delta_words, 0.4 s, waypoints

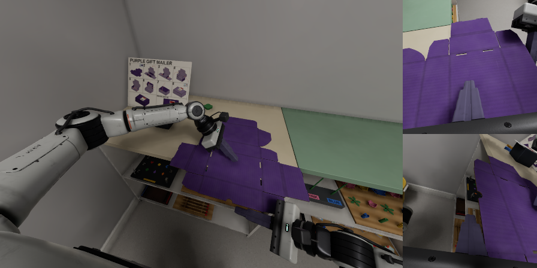R 132 510 167, -67 56 49, 40 -28 87, 0. L 135 443 344, 62 76 -18, -28 0 -96, 0. Base. Head 15 42. Camera 1330, 0 67 74, 100 0 0

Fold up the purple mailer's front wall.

R right 2 tipaway 0 L right 1 down 1 near 1 tipaway 0 B500500500 E500500
